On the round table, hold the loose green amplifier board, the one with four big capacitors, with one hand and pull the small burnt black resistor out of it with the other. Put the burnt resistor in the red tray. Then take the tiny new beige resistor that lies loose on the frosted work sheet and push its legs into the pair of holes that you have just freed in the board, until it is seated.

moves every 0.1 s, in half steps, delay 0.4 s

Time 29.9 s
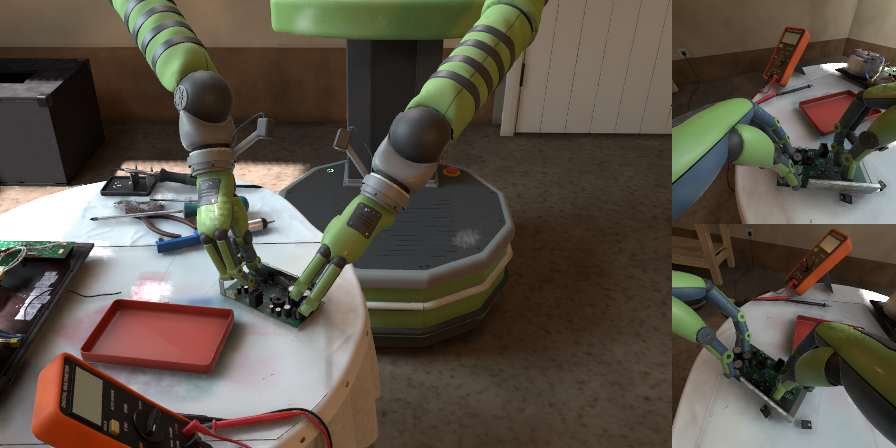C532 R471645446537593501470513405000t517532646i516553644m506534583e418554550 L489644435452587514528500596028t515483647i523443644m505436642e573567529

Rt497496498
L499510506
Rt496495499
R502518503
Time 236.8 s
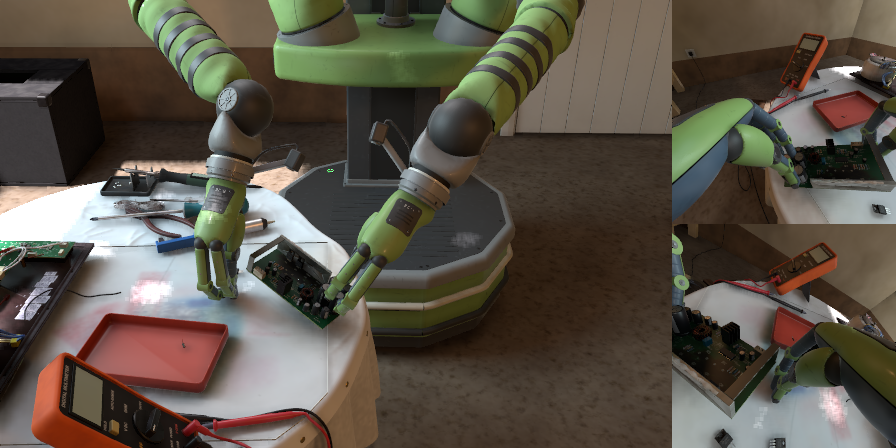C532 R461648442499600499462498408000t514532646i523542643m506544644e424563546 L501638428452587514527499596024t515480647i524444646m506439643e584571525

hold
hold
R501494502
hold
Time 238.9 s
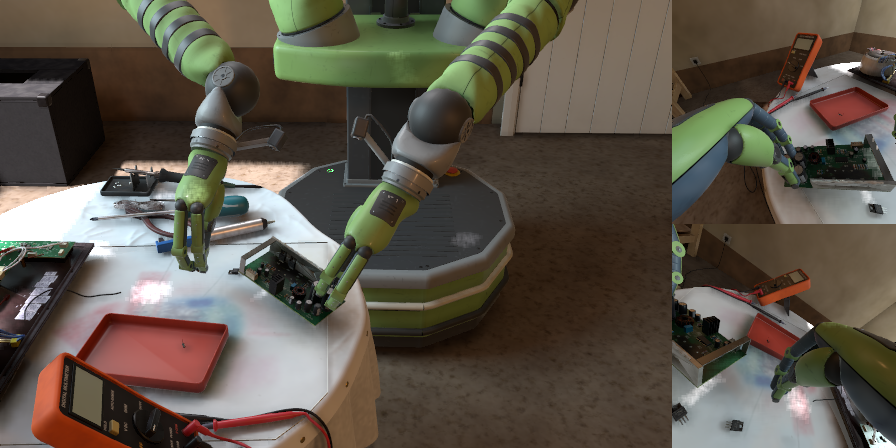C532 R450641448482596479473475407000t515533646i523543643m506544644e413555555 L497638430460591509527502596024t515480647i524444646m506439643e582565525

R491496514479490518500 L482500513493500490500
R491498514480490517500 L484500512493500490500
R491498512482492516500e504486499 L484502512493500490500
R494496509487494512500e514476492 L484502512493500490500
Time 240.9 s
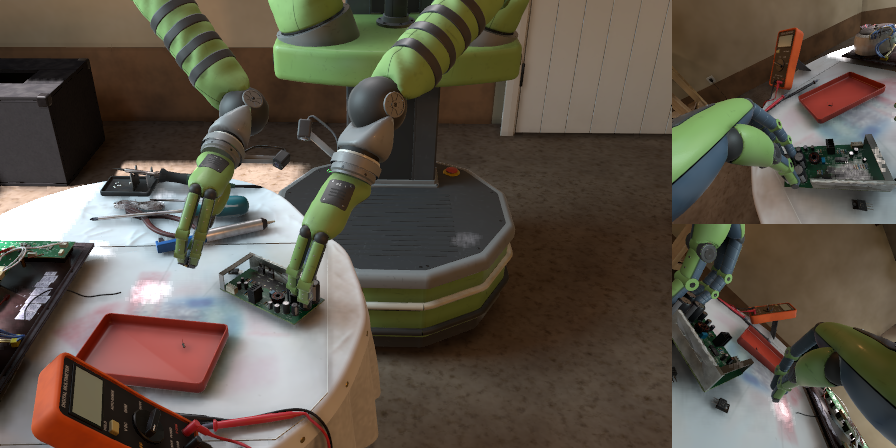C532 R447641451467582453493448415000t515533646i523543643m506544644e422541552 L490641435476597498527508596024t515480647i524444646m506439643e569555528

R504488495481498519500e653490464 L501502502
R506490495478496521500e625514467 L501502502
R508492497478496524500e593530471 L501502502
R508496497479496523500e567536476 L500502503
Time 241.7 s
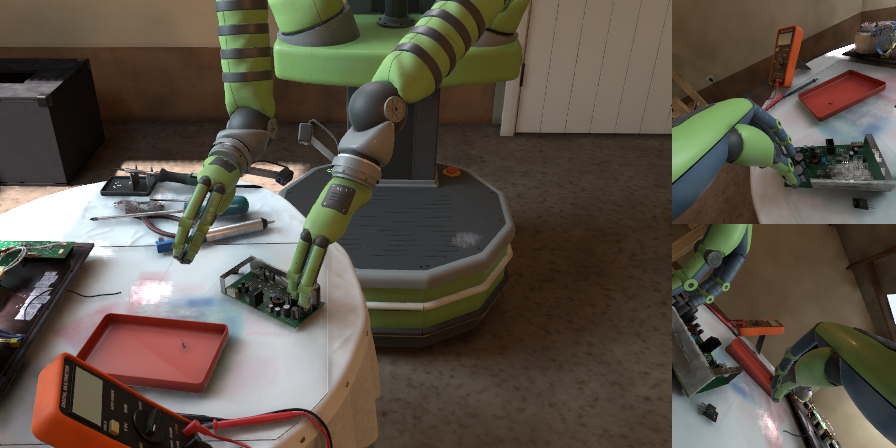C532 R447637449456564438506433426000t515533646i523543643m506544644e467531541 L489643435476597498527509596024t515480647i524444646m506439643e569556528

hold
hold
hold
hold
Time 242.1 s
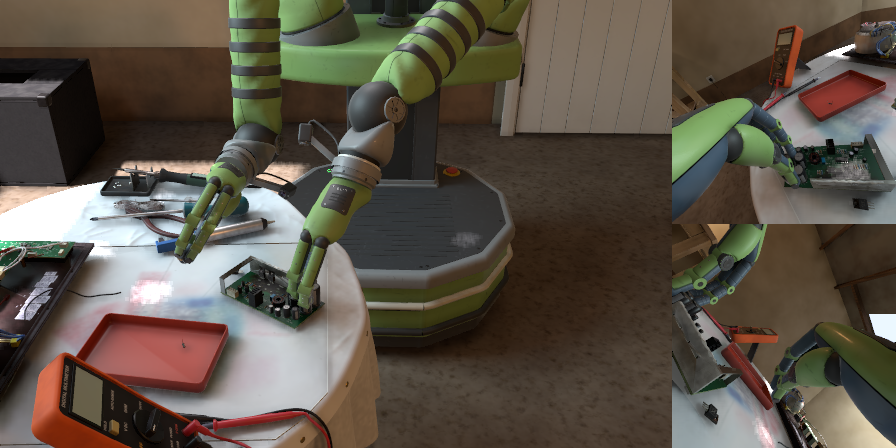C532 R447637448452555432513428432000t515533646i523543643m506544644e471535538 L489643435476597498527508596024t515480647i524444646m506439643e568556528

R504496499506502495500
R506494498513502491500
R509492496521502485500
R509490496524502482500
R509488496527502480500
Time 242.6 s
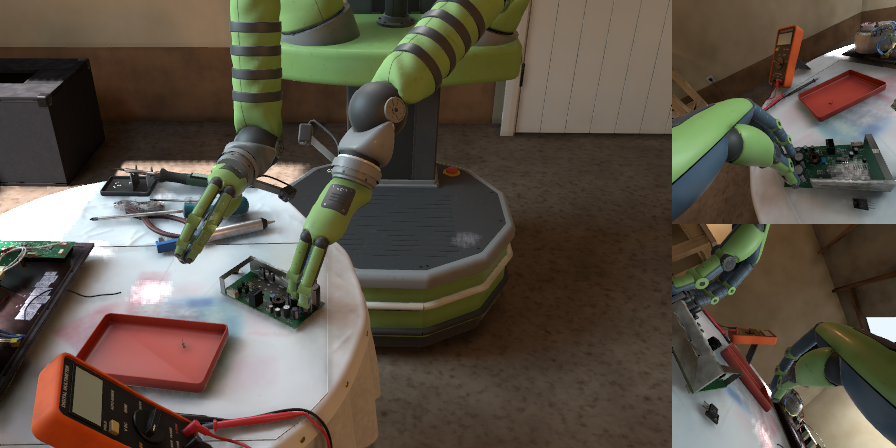C532 R448637448451555432513428432000t515533646i523543643m506544644e471536538 L489643435476597498527508596024t515480647i524444646m506439643e569556528

R511490494530502480500
R511490494530502480500e489458523
R511490494529502479500
R510488493529502479500e478468521
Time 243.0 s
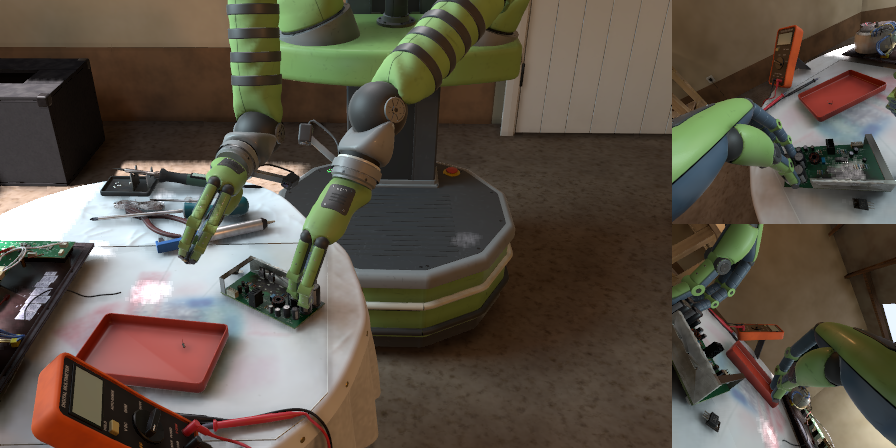C532 R449637448456568441505436423000t515533646i523543643m506544644e469529541 L489643435476597498527508596024t515480647i524444646m506439643e569556528

R508490494529502479500e467474519
R508490494529502479500e469480515
R510490493529502479500e475484513
R511492494529502479500e482490509 Lm500513494
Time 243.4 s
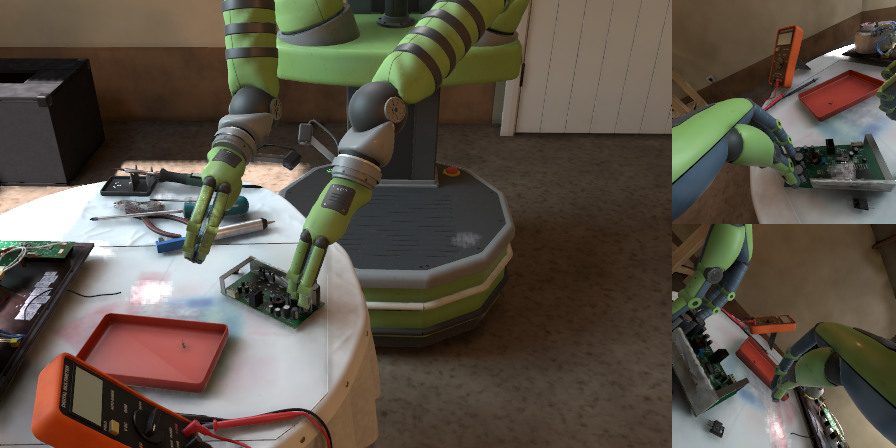C532 R452636447466583456497452412000t515533646i523543643m506544644e466522545 L489643435476597498527508596024t515480647i524444646m506439643e569556528

R510492493529502479500
R510492493529502479500
R511494492527502480500
R512498493527502480500
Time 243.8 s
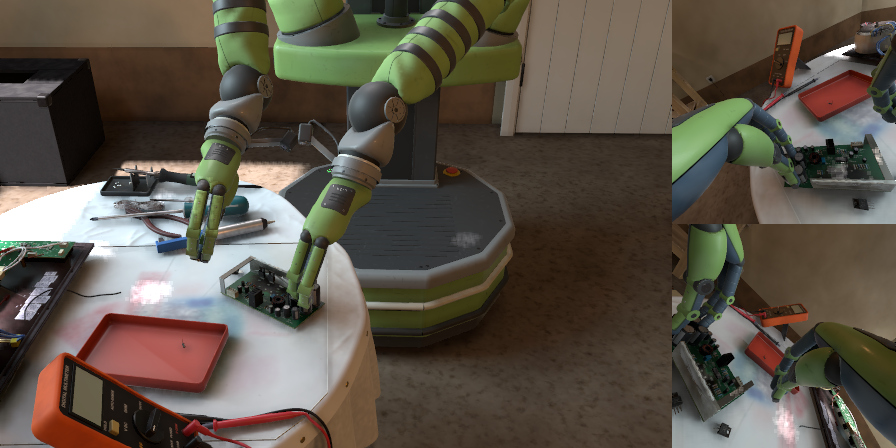C532 R453636447474592470491467406000t515533646i523543643m506544644e462518548 L489643435476597498527508596024t515480647i524444646m506439643e569556528

R514500489527502480500
R518500487526502478500
R521498485526502478500e614560473
R519500486526502481500e580566473
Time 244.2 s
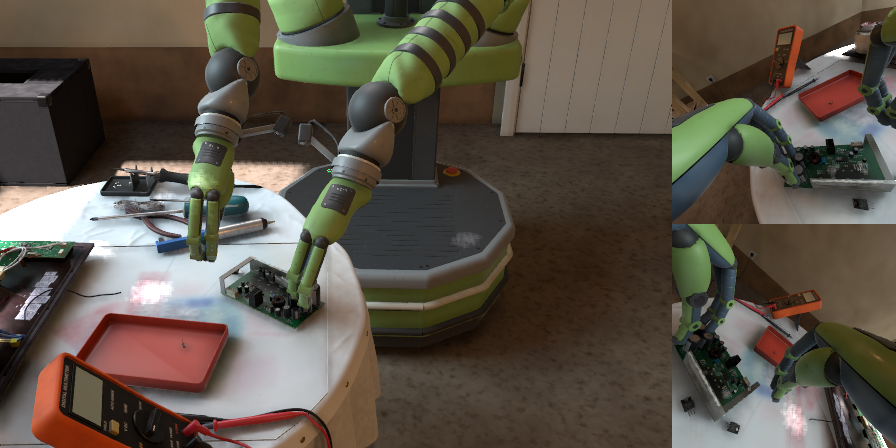C532 R455636447486598486487484402000t515533646i523543643m506544644e468518547 L489643435476597498527508596024t515480647i524444646m506439643e569556528

R517506490525502484500e545564474
R514510492522502486500e522558476
R512512493516502488500e507548480
R508512497510500493500
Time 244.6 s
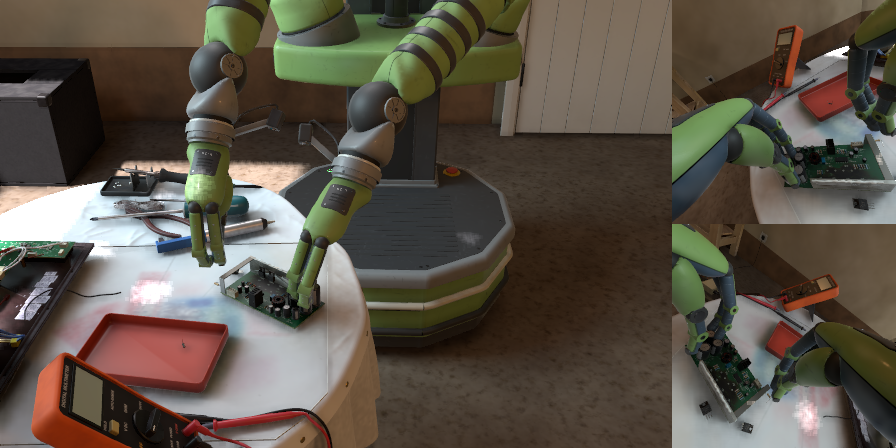C532 R459637445498600502485501401000t514533646i523543643m506543643e486526544 L489643435476597498527508596024t515480647i524444646m506439643e569556528

R504510499
hold
R501502502t501504499i499498499m500499499
Rt501502500i500499500m500500499
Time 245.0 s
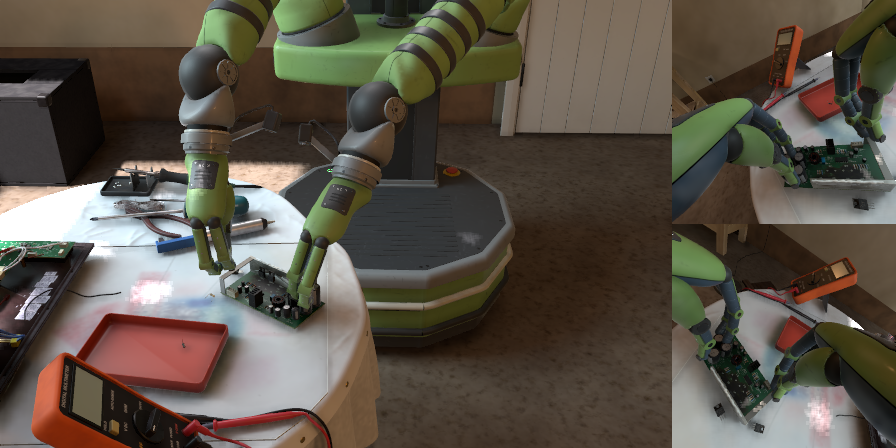C532 R461639444505599513485513402000t514533646i523543643m506543643e489534540 L489643435476597498527508596024t515480647i524444646m506439643e569556528

hold
hold
Rm500499500
hold
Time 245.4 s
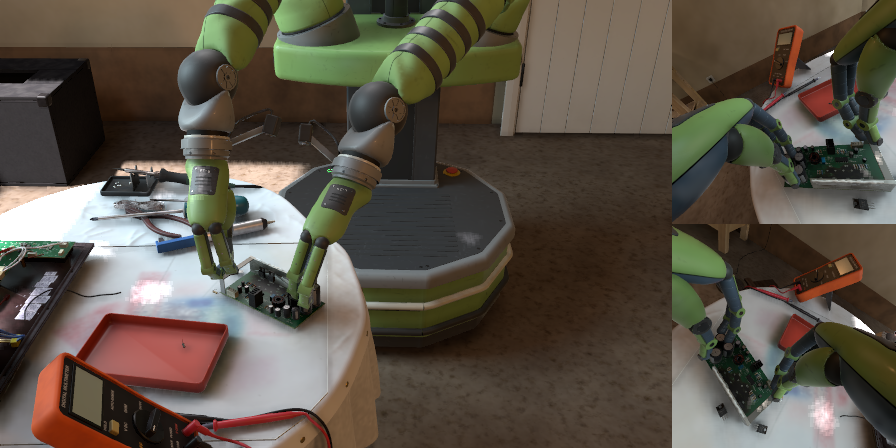C532 R462640444506599513485514402000t515533646i523544644m506544643e489534540 L489643435476597498527508596024t515480647i524444646m506439643e569556528

hold
hold
hold
hold
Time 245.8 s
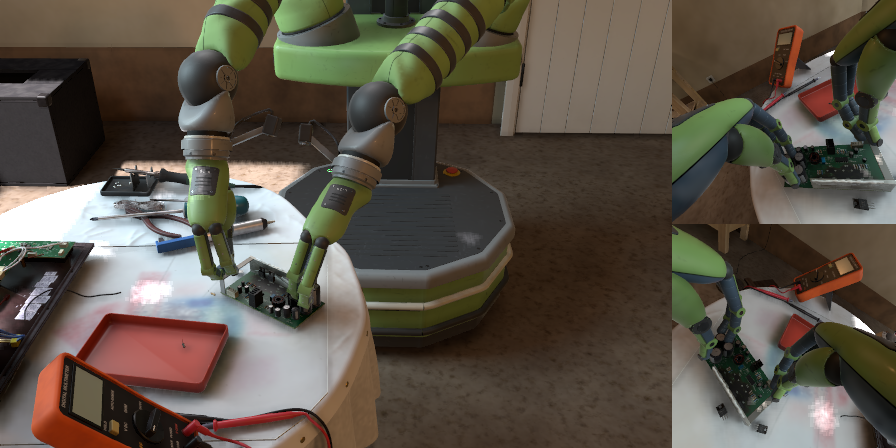C532 R462640444506599513485514402000t515533646i524544644m506544643e489534540 L489643435476597498527508596024t515480647i524444646m506439643e569556528

hold
hold
hold
hold
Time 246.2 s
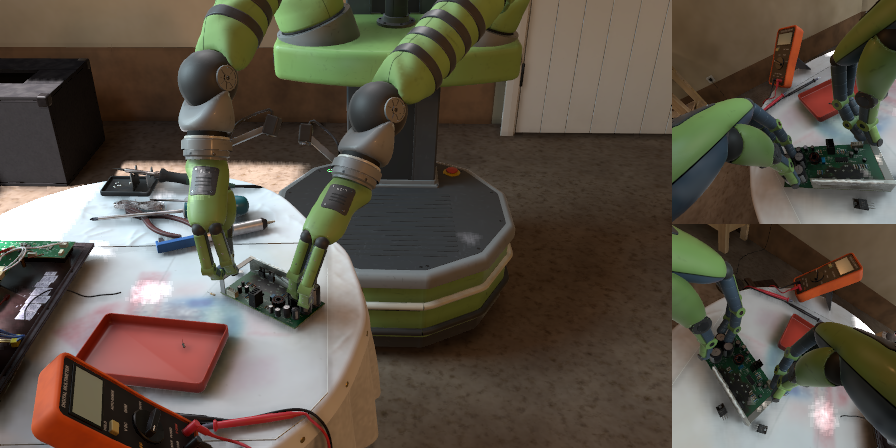C532 R462640444506599513485514402000t515533646i523544644m506544643e489534540 L489643435476597498527508596024t515480647i524444646m506439643e569556528

hold
hold
hold
hold
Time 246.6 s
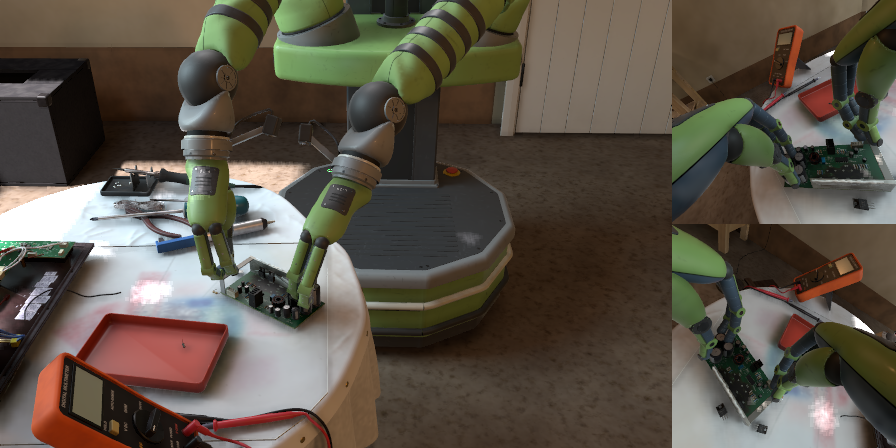C532 R462640444506599513485514402000t515533646i523544644m506544643e489534540 L489643435476597498527508596024t515480647i524444646m506439643e569556528

hold
hold
hold
hold
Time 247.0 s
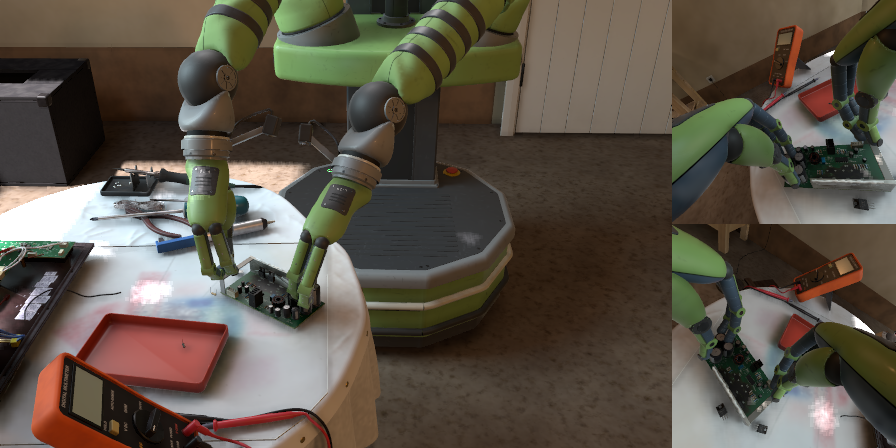C532 R462640444506599513485514402000t515533646i523544644m506544643e489534540 L489643435476597498527508596024t515480647i524444646m506439643e569556528

hold
hold
hold
hold
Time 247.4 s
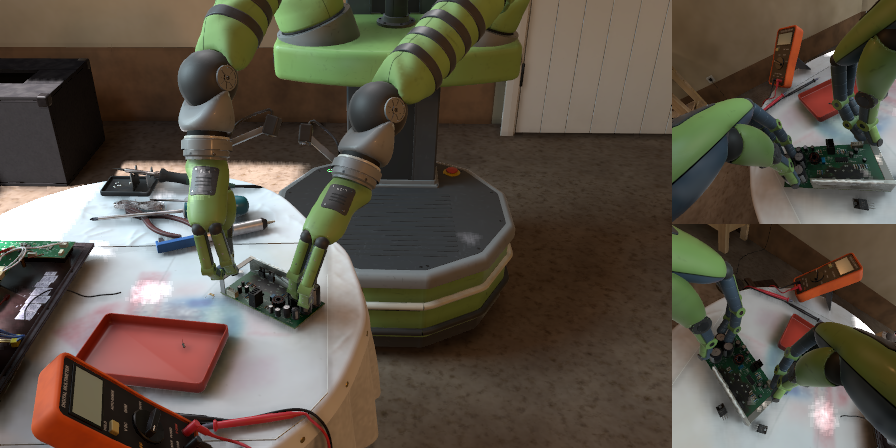C532 R462640444506599513485514402000t515533646i523544644m506544643e489534540 L489643435476597498527508596024t515480647i524444646m506439643e569556528

hold
hold
hold
hold
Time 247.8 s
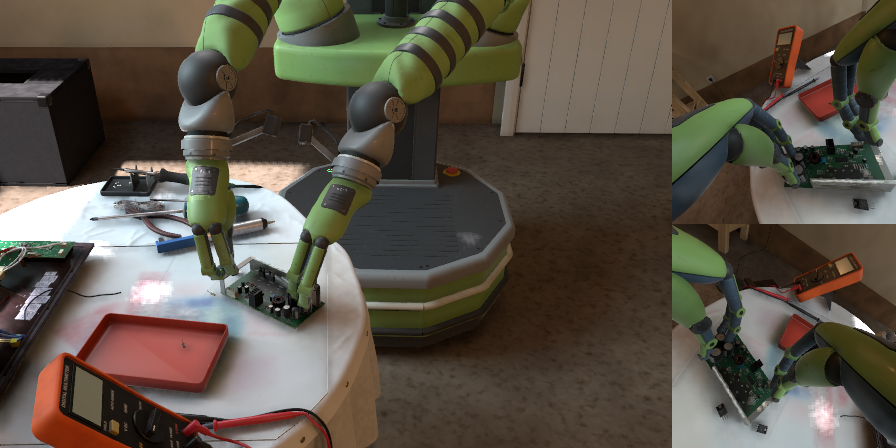C532 R462640444506599513485514402000t515533646i523544644m506544643e489534540 L489643435476597498527508596024t515480647i524444646m506439643e569556528

hold
hold
hold
hold
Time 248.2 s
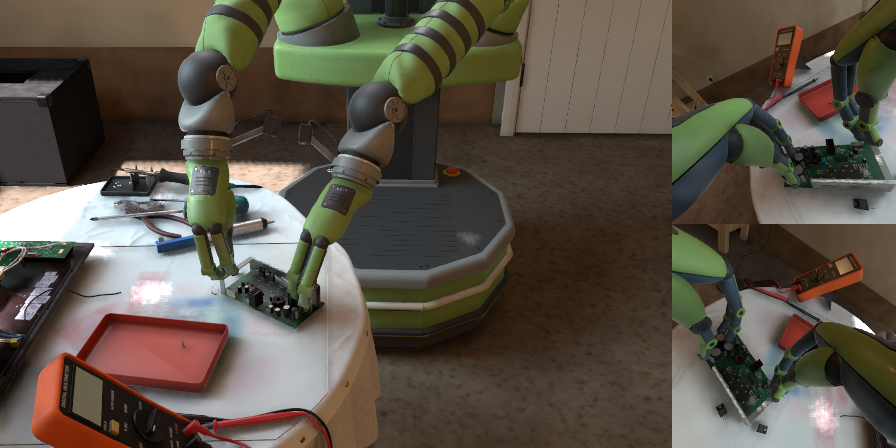C532 R462640444506599513485514402000t515533646i523544644m506544643e489534540 L489643435476597498527508596024t515480647i524444646m506439643e569556528

hold
hold
hold
hold
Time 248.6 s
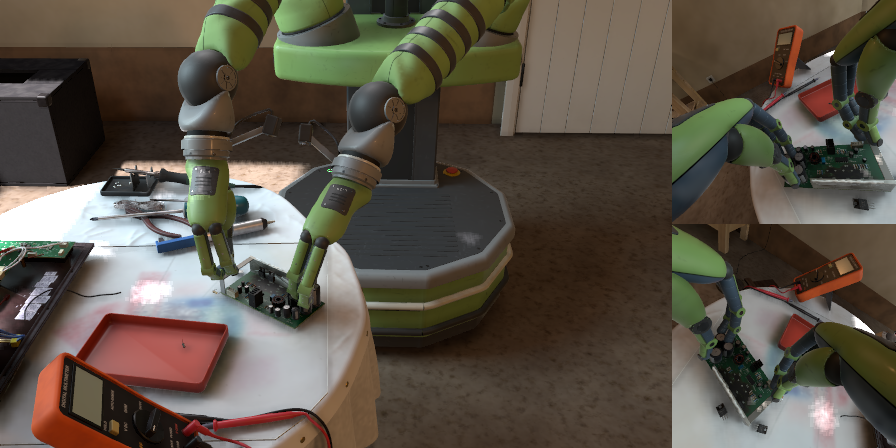C532 R462640444506599513485514402000t515533646i523544644m506544643e489534540 L489643435476597498527508596024t515480647i524444646m506439643e569556528

hold
hold
hold
hold
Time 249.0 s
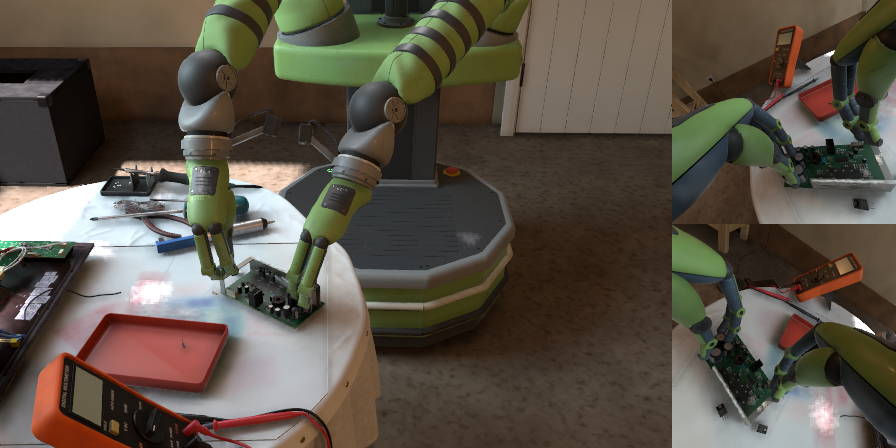C532 R462640444506599513485514402000t515533646i523544644m506544643e489534540 L489643435476597498527508596024t515480647i524444646m506439643e569556528

hold
hold
hold
hold
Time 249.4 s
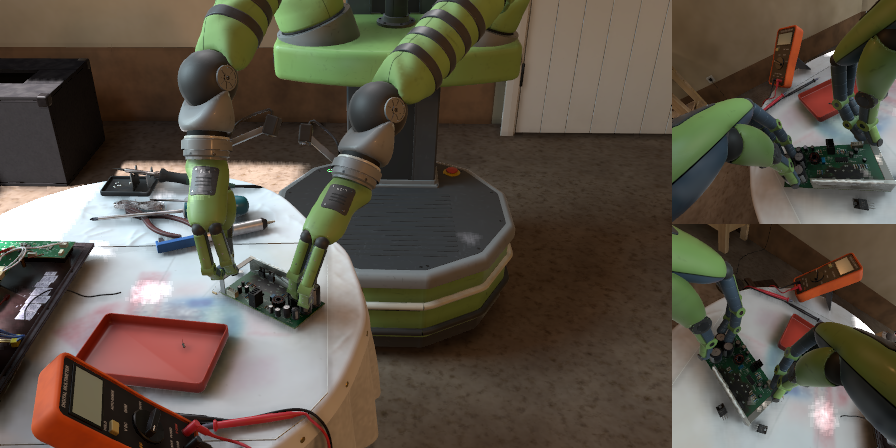C532 R462640444506599513485514402000t515533646i523544644m506544643e489534540 L489643435476597498527508596024t515480647i524444646m506439643e569556528

hold
hold
hold
hold
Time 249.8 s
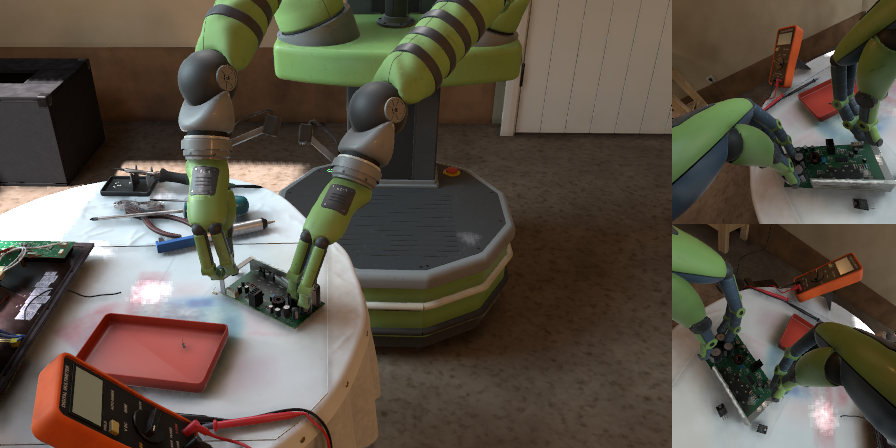C532 R462640444506599513485514402000t515533646i523544644m506544643e489534540 L489643435476597498527508596024t515480647i524444646m506439643e569556528

hold
hold
hold
hold
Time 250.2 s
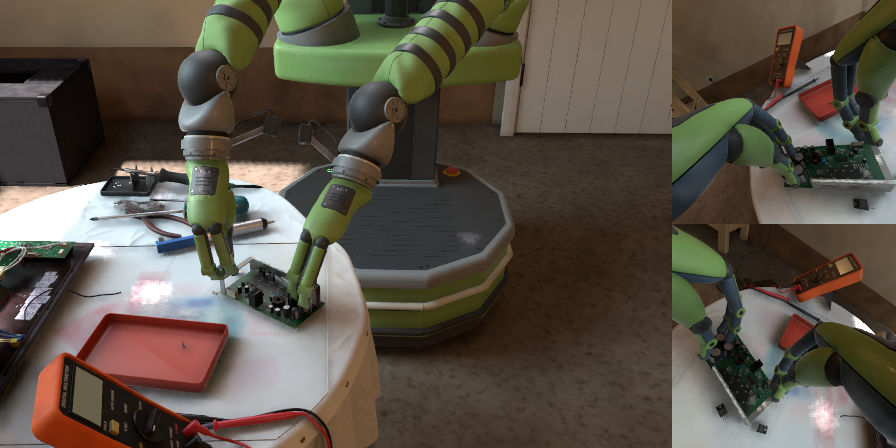C532 R462640444506599513485514402000t515533646i523544644m506544643e489534540 L489643435476597498527508596024t515480647i524444646m506439643e569556528

hold
hold
hold
hold
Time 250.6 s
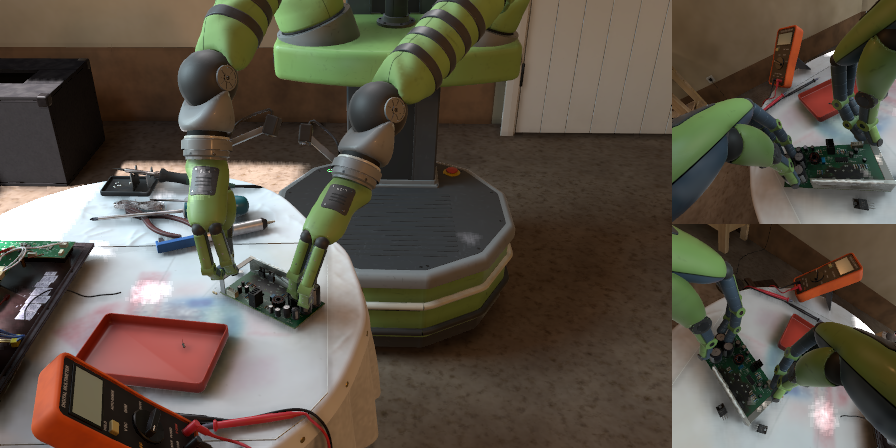C532 R462640444506599513485514402000t515533646i523544644m506544643e489534540 L489643435476597498527508596024t515480647i524444646m506439643e569556528

hold
hold
hold
hold
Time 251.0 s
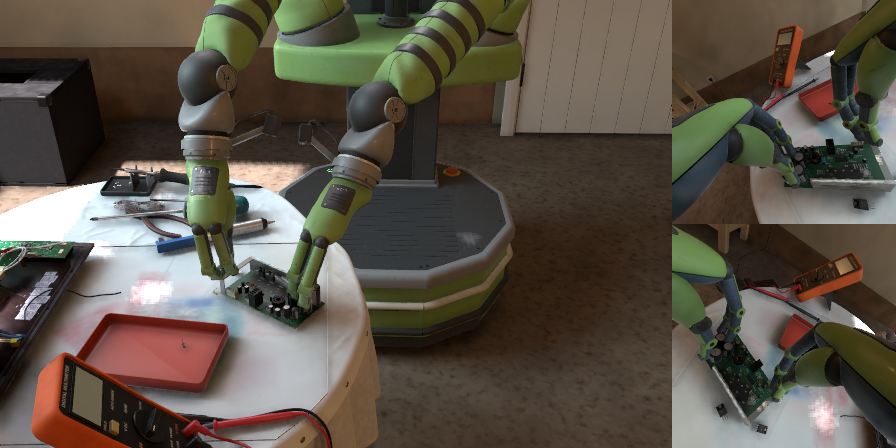C532 R462640444506599513485514402000t515533646i523544644m506544643e489534540 L489643435476597498527508596024t515480647i524444646m506439643e569556528

hold
hold
hold
hold
